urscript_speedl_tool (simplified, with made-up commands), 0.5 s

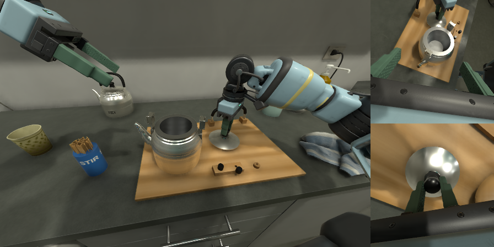R 152 275 367, 1 100 0, -62 1 -79, 28. L -162 56 280, 67 70 23, 32 0 -95, 110. Base. Head -15 34. Camera 347, 0 56 83, 100 0 0

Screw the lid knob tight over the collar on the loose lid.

right: speedl(in_tool([0.000, 0.000, 0.009, 0.00, 0.00, 0.69]), a=5)
right: rq_move(255)
left: speedl(in_tool([0.000, 0.000, 0.000, 0.00, 0.00, 0.00]), a=5)
left: rq_move(0)
set_base([0.000, 0.000, 0.000])
set_head([0.00, 0.00])
